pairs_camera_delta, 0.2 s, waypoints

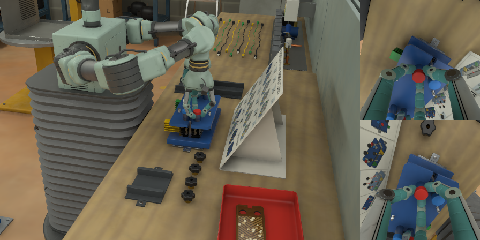R 57 -24 1333, -1 89 47, -94 -16 30, 16, tips 0 -16 146, 19 7 146, -9 9 145. L 60 -104 1486, -1 89 46, 69 -32 65, 17, tips 0 14 145, 15 -9 146, -15 -9 146. Base. Camera 692, 1 -89 -46

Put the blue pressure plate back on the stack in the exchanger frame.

R: position x=-2 y=+3 z=+3 rotation rx=-0.4 ry=+0.1 rz=-0.2 grip=-6 thumb thumb_x=+0 thumb_y=+0 thumb_z=+0 middle middle_x=+0 middle_y=+0 middle_z=+0 | L: position x=-1 y=+4 z=+2 rotation rx=+0.1 ry=-0.4 rz=-0.4 grip=-4 thumb thumb_x=+0 thumb_y=+2 thumb_z=+0 index index_x=+0 index_y=+0 index_z=+0 middle middle_x=+0 middle_y=-1 middle_z=+0 | base forward=+0 left=+1 turn_left=+0.0
